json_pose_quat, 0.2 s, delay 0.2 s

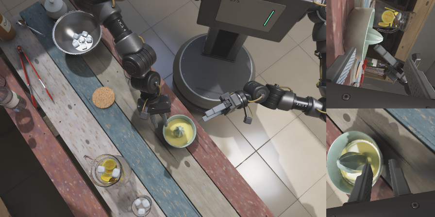R 590 -213 77, 43 34 -84, 33 -92 -20, 27. L 518 -51 76, 66 -75 -3, 2 -2 100, 76. Camera 787 -155 1073, -25 -6 -97, -25 97 0
{"right": {"position": [0.590, -0.213, 0.077], "rotation": [0.143, -0.949, -0.139, -0.245], "gripper": 0.027}, "left": {"position": [0.518, -0.051, 0.076], "rotation": [0.652, 0.673, 0.253, 0.242], "gripper": 0.076}}

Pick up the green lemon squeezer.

{"right": {"position": [0.594, -0.210, 0.071]}, "left": {"position": [0.518, -0.051, 0.075], "rotation": [0.651, 0.672, 0.254, 0.244]}}
